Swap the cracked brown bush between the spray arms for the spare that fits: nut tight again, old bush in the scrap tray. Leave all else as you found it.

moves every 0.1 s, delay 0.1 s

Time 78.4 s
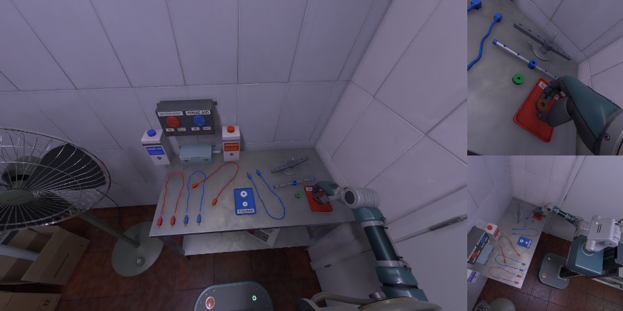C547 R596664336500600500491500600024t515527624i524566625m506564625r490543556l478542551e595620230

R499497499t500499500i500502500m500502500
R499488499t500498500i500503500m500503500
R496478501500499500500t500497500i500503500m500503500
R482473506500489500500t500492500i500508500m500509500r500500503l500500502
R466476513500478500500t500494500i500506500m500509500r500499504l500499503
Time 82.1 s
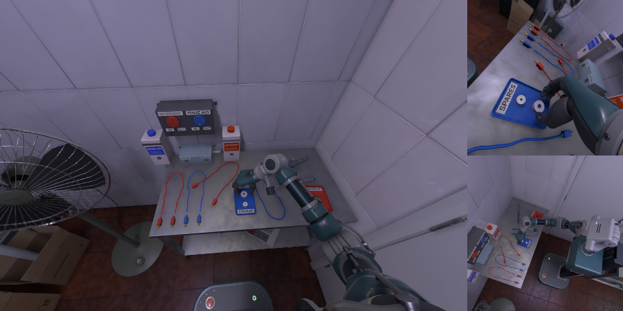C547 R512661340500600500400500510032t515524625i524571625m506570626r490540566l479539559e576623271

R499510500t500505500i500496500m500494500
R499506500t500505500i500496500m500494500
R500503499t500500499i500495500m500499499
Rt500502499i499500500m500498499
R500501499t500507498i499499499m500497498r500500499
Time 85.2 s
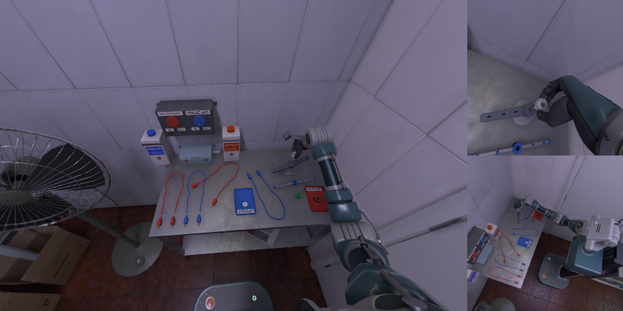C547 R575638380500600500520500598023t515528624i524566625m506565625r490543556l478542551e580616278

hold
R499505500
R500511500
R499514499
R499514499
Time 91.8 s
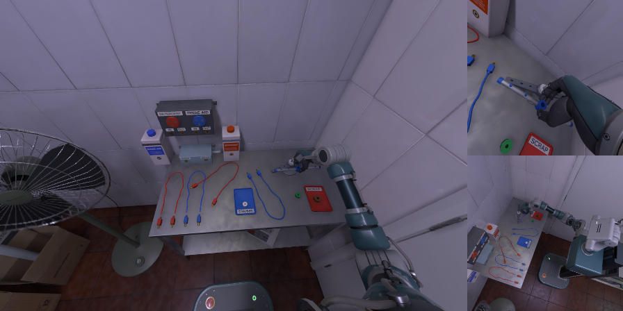C547 R575639367500600500497500600016t515529624i523562625m506559625r490540559l479540553e587618269

R497492533500518500500m499494497r500501498
R498504520501511500500
R499507508501505499500
Rr499502499l500501499
hold
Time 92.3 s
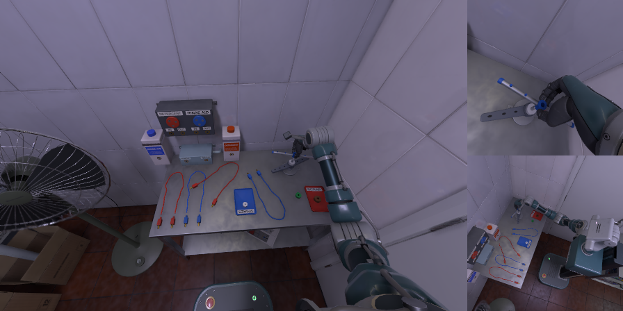C547 R575637380500600500520500598016t515529624i523561625m506558625r490541557l478541551e580616278

R499500498500500500500
hold
R500504499
R500508500
R500510500
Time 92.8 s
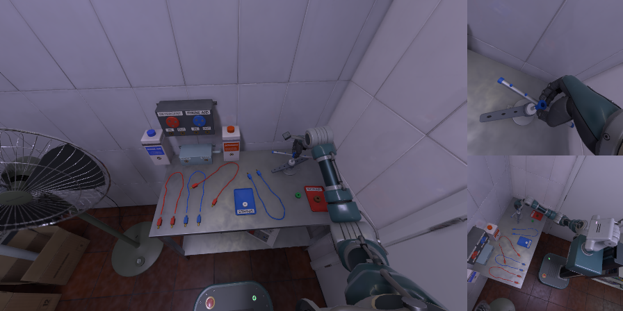C547 R575639380500600500520500598016t515529624i523561625m506558625r490543556l478542551e580617277

R499508500
R499507499
R499507499
R499509499
R499511499
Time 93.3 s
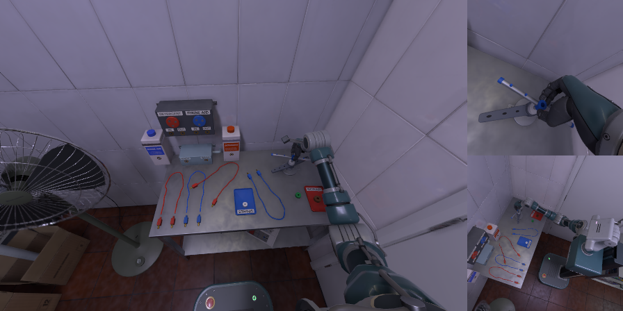C547 R575644380500600500520500598016t515529624i523561625m506558625r490543556l478542551e579618276

R499512499t500512497
R500510499
R500505499
hold
R499501499
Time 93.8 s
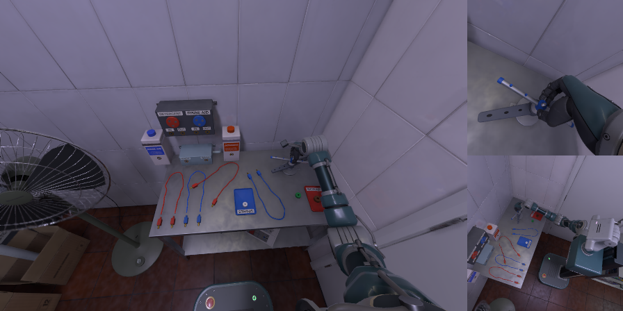C547 R575648380500600500520500598016t515529624i523561625m506558625r490543556l478542551e579619276

hold
Rt500509498i500496499m500497499
Rt500503500i500499500m500499500
Rt500499500i500501500m500501500
R500500499t500499500i500501500m500501500
R500498498t500498500i500502500m500502500
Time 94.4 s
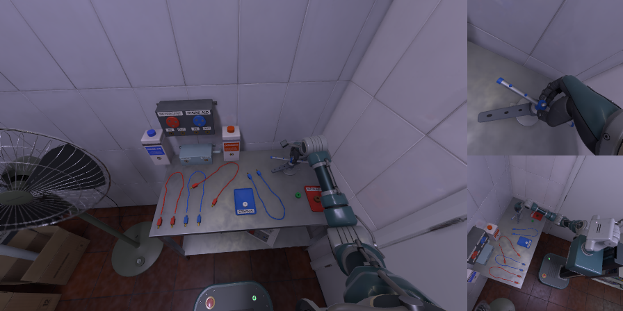C547 R575648380500600500520500598018t515527624i524562625m506559625r490543556l478542551e579619276

R499487498t500498500i500503500m500503500
R499476497500499500500t500495500i500506500m500508500r500499501l500499501
R499468490500493500500t500491500i500510500m500514500r500499502l501497503
R500471478500485500500t500494500r500498506l500499504
R500491462500474500500r500499504l501499503
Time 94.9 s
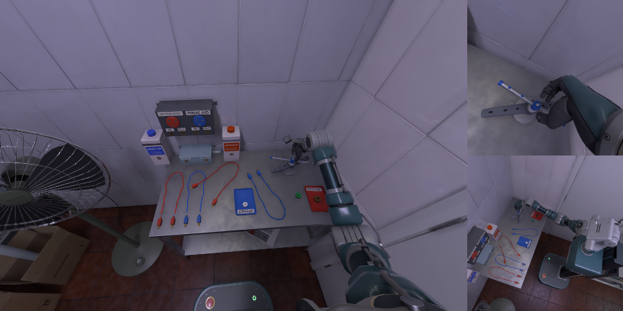C547 R575638376500600500510500600037t515520624i524572625m506572625r490541558l478540553e584617274

R500513449500465500500i500502500l501500506
R501527442499461500500m501501500r501498503l501499504
R501529443500460501500r500498503l500500504
R500528447500463501500r500499503l500500502
R500526453500467501500e515495467
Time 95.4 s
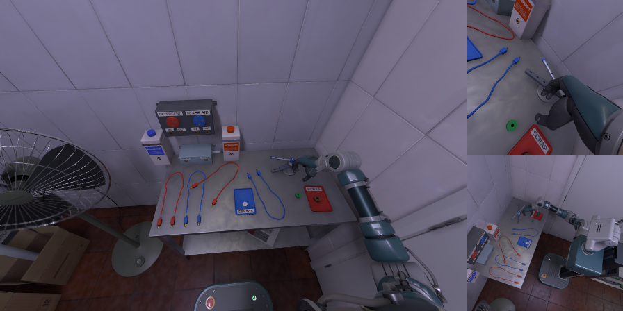C547 R575649350500600500448500586040t514519624i524574625m507575625r490539564l478539559e598615250

R500524466500477500500r500501502e506499479
R500522481499487500500
R499514492499495500500
R499506497
hold
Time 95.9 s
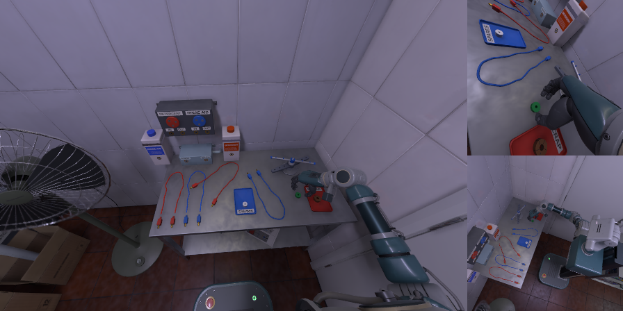C547 R575657340500600500430500571040t514519624i524574625m507575625r490540566l478539560e600615244

hold
R499506499500500501500t501503500i500498500m500497500
R499513499t501505500i500496500m500495500
R499516498500499500500i500496500
R499513499t500505500i500496500m500495500
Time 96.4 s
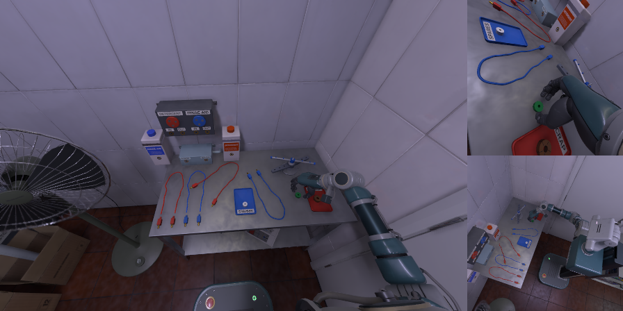C547 R575662340499600500430500571033t515523624i524571625m507571625r490540566l478539560e599616244

R499509499t500504500i500496500m500495500
R499506500t500504500i500496500m500495500
Rt500504500i500496500m500495500
Rt500504500i500496500m500495500
Rt499500500i500496500m500495500
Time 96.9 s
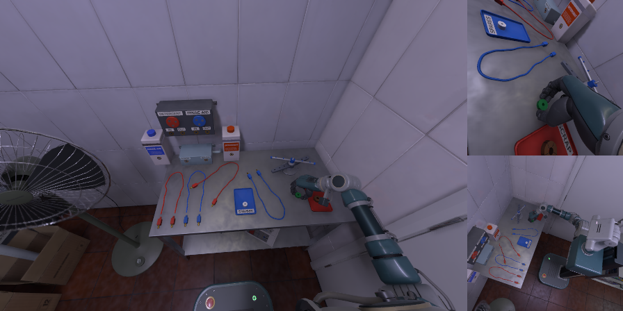C547 R575665340500600500429500571022t515528625i524565625m507564625r490540566l478539560e598617244

Ri500495500m500501500
Rt500505499i500499500m500498499
Rt501512497i499499499m499497498r500501498l501500498
Rt502512497i499499499m499495498r500500497
Ri499497498l501500497
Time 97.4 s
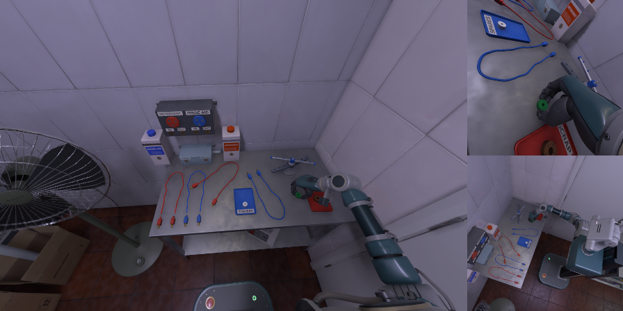C547 R575665340500600500429500571020t515529624i524565625m506564625r490540564l479539558e598617244

R499497499t501509498i499495499m500494498r500500497
R499486500r500500497l501500497
R500473504501498500500t500509498
R499463521501491500500r500500497l500500498
R498460539500483500500l500500498
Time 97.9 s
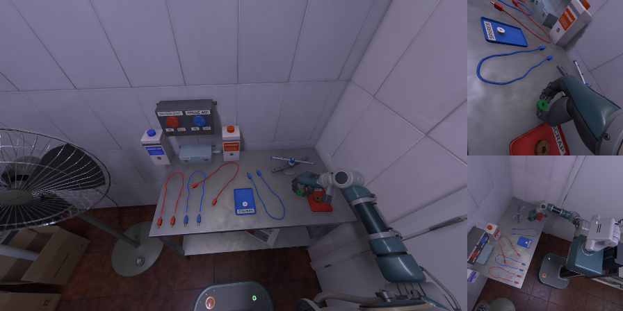C547 R575656343500600501426499567020t516529624i523564625m506563625r490540560l479539555e600614248

R498461553499478500500
R499464556500476500500t500512497i500494498m500494498r500501498l500501498e478479580
R498467554500476501500t500513496e471474579
R497469551501477501500i499494498
R499473544501481500500r499501499l500501499
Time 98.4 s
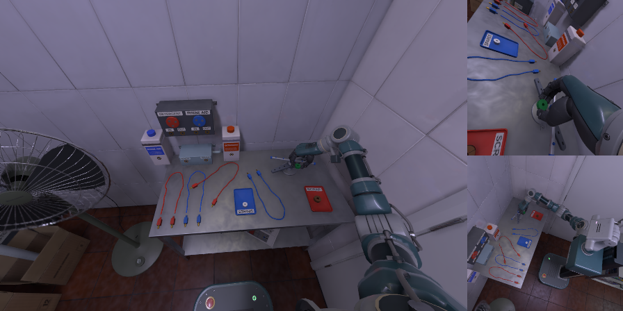C547 R574639370499600499405499532019t515530624i524564625m506563625r490541557l479540552e590601286

R499478534501486499500
R498485520500491499500
Rr500502499l500501499
R500498500
hold
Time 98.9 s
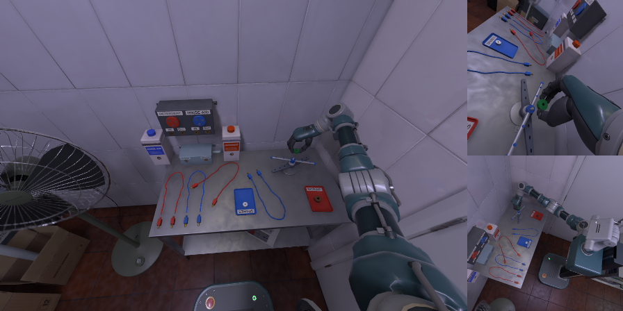C547 R574632380500600499402500518019t515530624i523564625m506563625r490543556l478542551e583588301

R499499499501500500500
R499503498
R501509495501501500500
R502514494
R501515495
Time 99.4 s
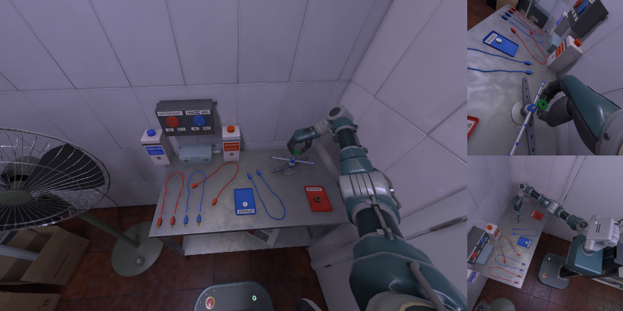C547 R575636379500600500402500519019t515530624i523564625m506563625r490543556l478542551e583591299

R499513498
R499510499
R498506500
R497505500
R497505500
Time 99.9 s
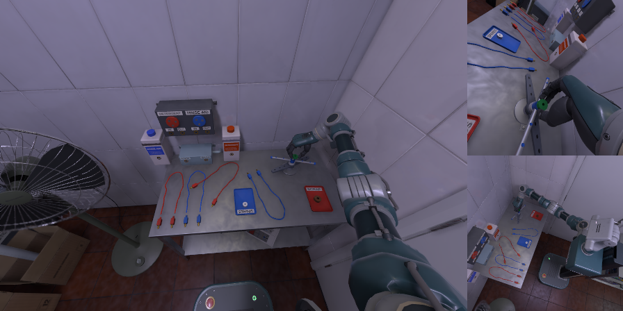C547 R575641379499600500402499519019t515530624i523564625m506563625r490543556l478542551e582591299

R499506499
R500506498
R500505498500500499500
R499505498500500499500
hold
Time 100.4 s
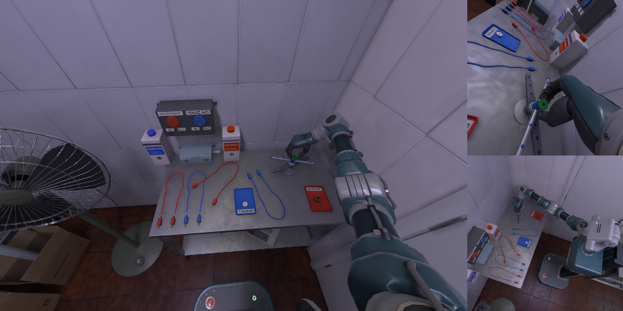C547 R575642380500600501402500518019t515529624i523563625m506562625r490543556l478542551e582591300

hold
R500503498
R500501499
R499500499
hold
R498501498
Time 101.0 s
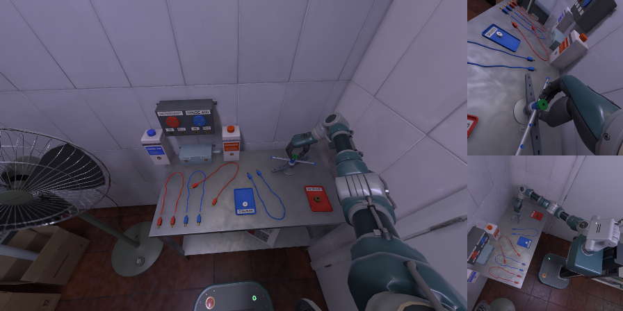C547 R575642380500600501402500518019t515529624i523563625m506563625r490543556l478542551e581591300

R498502499
R498503499
hold
R498504498
R499506498t499513497m500494498
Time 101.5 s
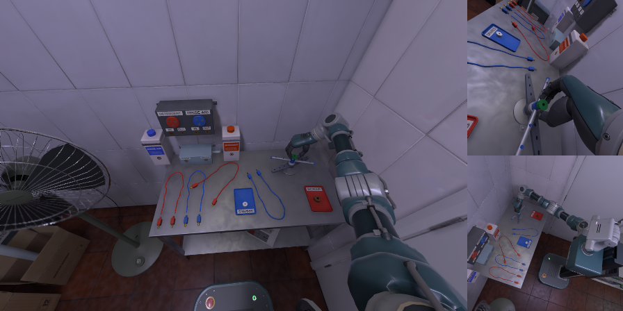C547 R574642380500600501402500518019t515529624i523563625m506562625r490543556l478542551e581591300

hold
hold
R499502499
R499498498
R499497498
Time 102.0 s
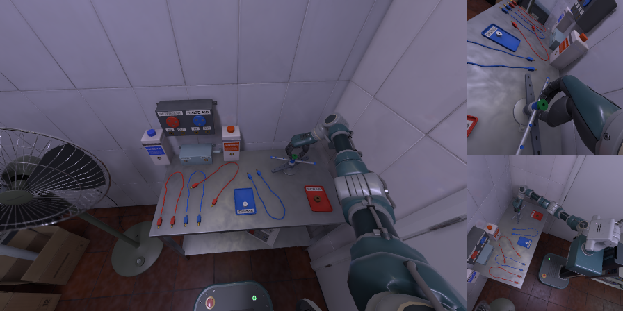C547 R574642380500600501402500518019t515528624i523563625m506562625r490543556l478542551e581591300

R499497498
hold
hold
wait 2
Rt502513497
hold
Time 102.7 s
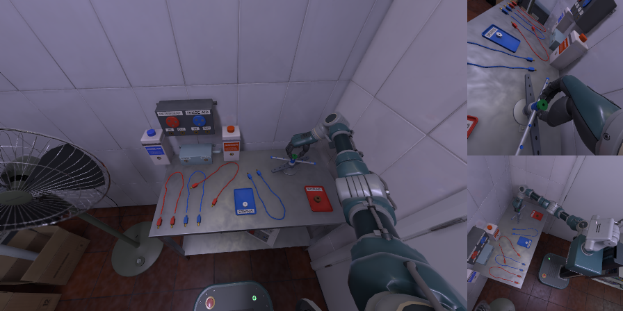C547 R574641380500600501402500518019t514529624i523563625m506563625r490543556l478542551e582592299

hold
R499498498
hold
hold
hold
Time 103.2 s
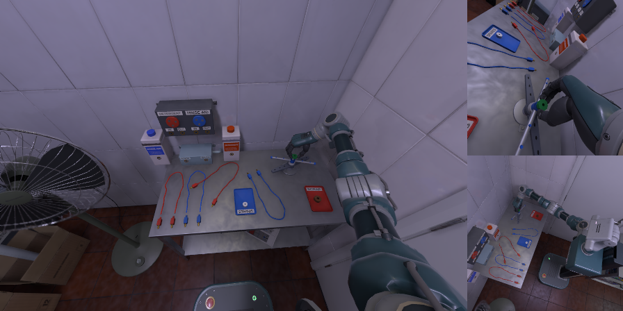C547 R574641380500600501402500518019t515529625i523563625m506563625r490543556l478542551e582592299

R498500499
hold
R498501499
hold
R498501499
hold
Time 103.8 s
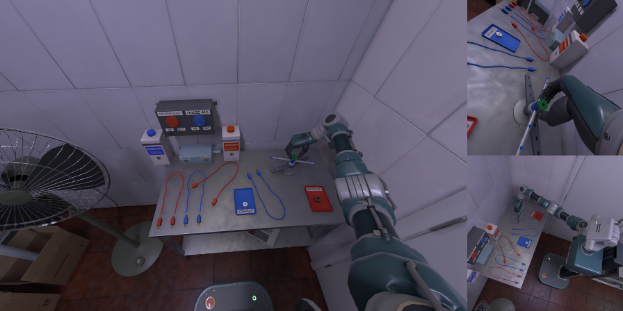C547 R574642380500600501402500519019t515529625i523563625m506563625r490543556l478542551e581592299

R499501499
R499502498
R499502498
R499502498
hold
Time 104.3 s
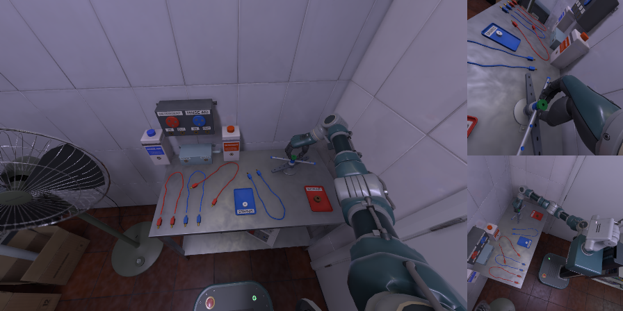C547 R574643380500600501402500518019t515529625i523563625m506562625r490543556l478542551e581592300

hold
R499500498500511500500
R500500498500524500500
R500499498500538500500
R500499498500549500500
R499499498500555500500
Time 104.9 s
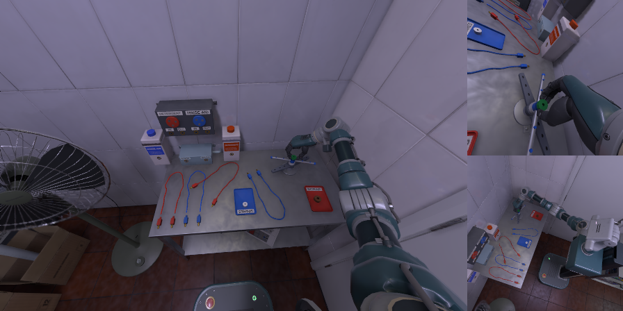C547 R574643380500600500416500554019t515529625i523563625m506563625r490543556l478542551e587603286

R498499498501556500500e498532467
R498500498501557499500
R499500498500559499500e476527487
R499499499500560499500m499492497
R499500499500560500500
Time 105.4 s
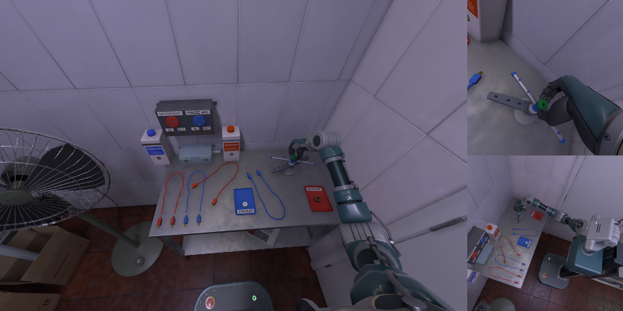C547 R574643380500600500500500600019t515530624i524564625m506563626r490543556l478542551e580617276

R499500499501560499500
R499499499500560499500
R499499499500560499500
R500499499499559499500
R499499499499553498500e468477536
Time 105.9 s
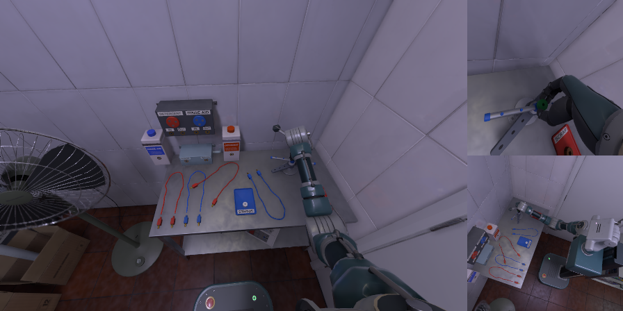C547 R574643380499600500587501550019t515530625i523564625m506563625r490543556l478542551e559618289

R499499499499544498500
R499498498500527499500
R499498498500512500500
hold
hold
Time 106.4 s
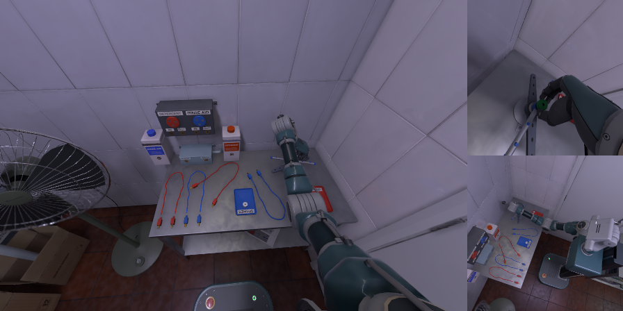C547 R574643379500600499600500498019t516529625i523564625m506562625r490543556l478542551e552611297

R499499499500499499500t499511497i500495499m500494498
Rt500505499i500498500m500498499
R499498498500499500500t500499500i500501500m500501500
R500499498500498500500m500501500
R500499499500496500500t500498500i499502500m500501500
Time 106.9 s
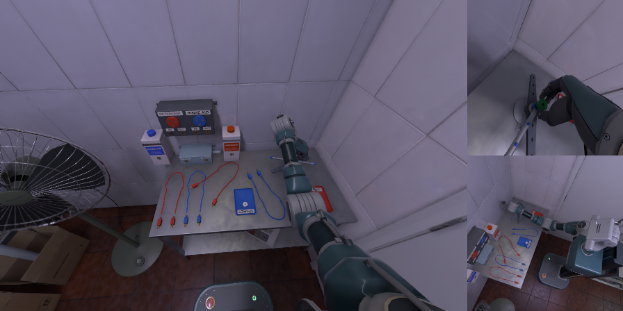C547 R574643379500600499600500500022t516528625i524565625m506564626r490543556l478542551e552611297

R499499499500490500500t499498500i500502500m500502500
R500499499500473500500t499495500i500505500m500505500
R500499499500455500500t499493500i500507500m500508500r500499502l500499501e532520470
R500499498500445501500i500505500r500498506l501498505
R499499498500442501500r500498504l500498504
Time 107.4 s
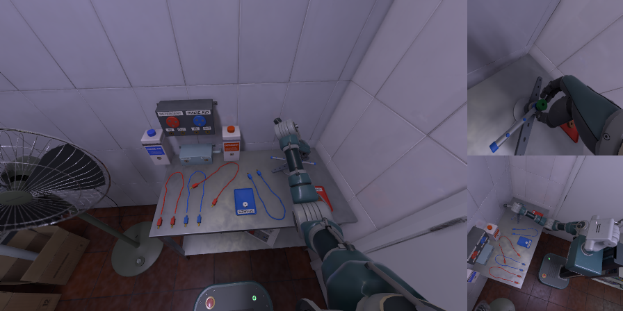C547 R575643379501600499590500544034t515522625i524571625m506570626r490542557l478541551e564618286

R499499499501441501500t500499500m501502500r500497504l501498506
R499498500501441501500r500499505e546494476
R500498500501441501500l501500504
R500498499501441501500l500500502
R500499499501442501500r500500502
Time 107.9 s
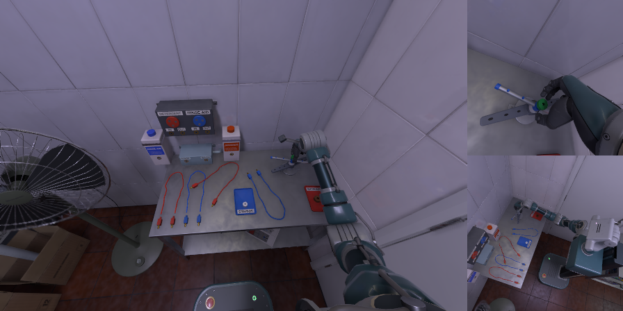C547 R574643379501600499507501600038t515520625i524573625m507573626r490540565l479539559e584615276

R500498500500443501500r500500501
R500498501500444502500
R500498501500444502500
R500498501501448502500
R499498500501453501500
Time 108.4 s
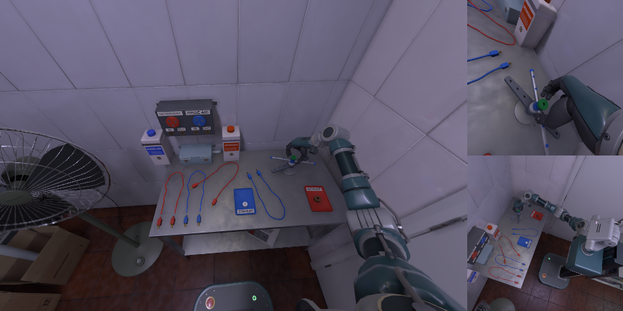C547 R574643380501600500420501560038t515520625i524573625m507573626r490540566l478539559e587601289

R498498499501460500500
R499497499500476500500
R499498499500491500500
hold
R499499498
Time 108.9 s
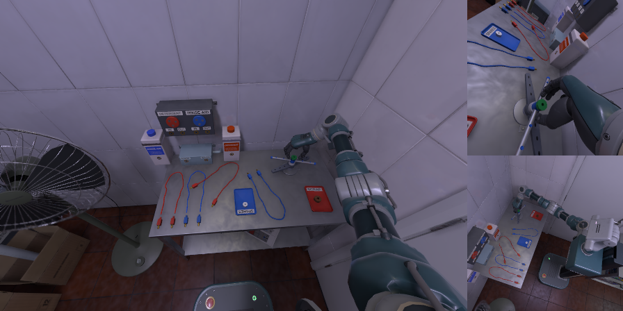C547 R574643380500600501402500518038t515520625i524573625m507573626r490540566l478539559e582591300

Rt500505500i500497500m500496500
Rt500507500i500495500m500494500
R499499498500501500500i500495500
R499499498500502500500t500506500i500495500m500494500
Rt500505500i500495500m500494500
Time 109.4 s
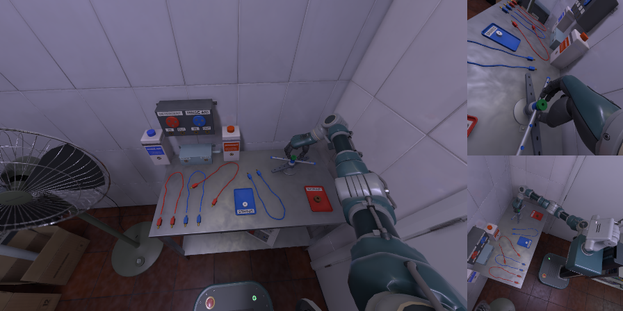C547 R574643380500600500402500519026t515526625i524568625m507568626r490540566l478539559e582592299

Rt500505500i500495500m500494500
R499499498500501500500t500502499i500499500m500498499
R499499498500503500500t501507498i499498499m500497498r500500499
R500500498500508500500t501512496i499496498m499495497r500500497l501500497
R500499498500523499500t502514496i499494498m499493497
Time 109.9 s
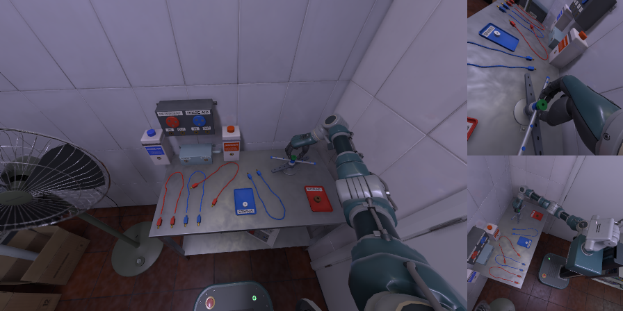C547 R574643380500600500403500523021t515529625i523565625m507564626r490540565l478539559e583594297

R499499498500539499500r500500497
R499498498501549500500i499493499r500500497l501501497e515535458
R499498498501553500500t501512497
R498499498500556500500r500500497e494532469
R498499499500558499500i499493498r500500497l500500498e482531479
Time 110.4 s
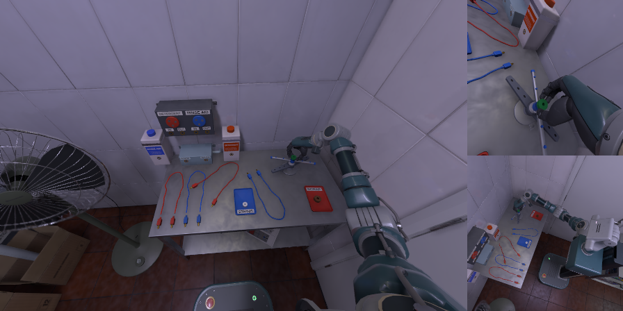C547 R574643379500600500444500583020t515530624i524565626m506564625r490540561l479540554e588610279

R499499499500559499500
R499499499500559499500
R499499499500559499500r500501498l500501498
R499499499500560498500
R499499499500560498500
